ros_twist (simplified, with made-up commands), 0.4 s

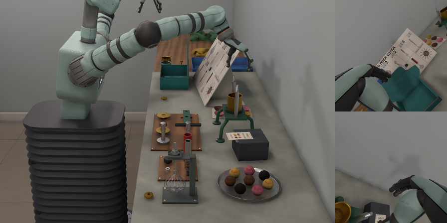R 662 -200 292, -1 -1 -100, 89 -45 -1, 68, tips 13 -1 105, 18 80 105, 3 80 105. L 295 401 389, 0 0 -100, -100 0 0, 81, tips 13 10 103, 18 -89 104, 3 -90 105. Base. Camera 420 -1921 827, -2 92 -39, 100 1 -1

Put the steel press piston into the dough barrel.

right_twist: {linear: {x: -0.011, y: -0.005, z: -0.005}, angular: {x: 0.00, y: 0.00, z: -0.03}}
right_gripper: {position: 0.067}
right_thumb: {thumb_x: 0.000, thumb_y: 0.006, thumb_z: 0.000}
right_index: {index_x: -0.001, index_y: -0.006, index_z: 0.000}
right_middle: {middle_x: 0.000, middle_y: -0.007, middle_z: 0.000}
left_twist: {linear: {x: -0.002, y: -0.004, z: 0.002}, angular: {x: 0.00, y: 0.00, z: 0.00}}
left_gripper: {position: 0.081}
left_thumb: {thumb_x: 0.000, thumb_y: 0.000, thumb_z: 0.000}
left_index: {index_x: 0.000, index_y: 0.000, index_z: 0.000}
left_middle: {middle_x: 0.000, middle_y: 0.000, middle_z: 0.000}
cmd_vel: {linear: {x: 0.000, y: 0.000}, angular: {z: 0.000}}
